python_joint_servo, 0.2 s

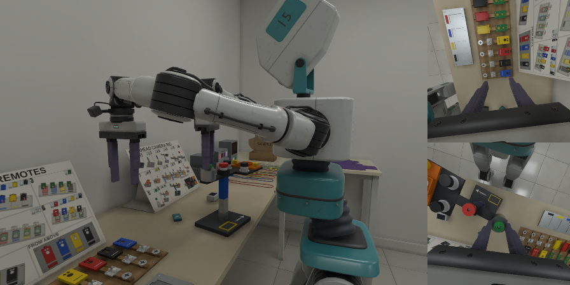R joints 103 -3 -80 86 -78 100 -96, 365 90 249, 0 1 -100, -13 99 1, 39. L joints 111 46 -101 78 -77 97 123, 530 310 237, 0 0 -100, 100 3 0, 60. Torso joints 356. Base. Camera 13 863 429, 39 -91 -12, -92 -39 0
right.servo_j([1.793, -0.046, -1.395, 1.503, -1.358, 1.738, -1.683])
right.gripper.move(0.039)
left.servo_j([1.930, 0.802, -1.766, 1.363, -1.338, 1.684, 2.154])
left.gripper.move(0.060)
torso.move(0.356)
base.move(0.000, 0.000, 0.000)

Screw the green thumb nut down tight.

right.servo_j([1.768, -0.050, -1.368, 1.504, -1.383, 1.763, -2.132])
left.servo_j([1.929, 0.801, -1.766, 1.362, -1.337, 1.685, 2.154])
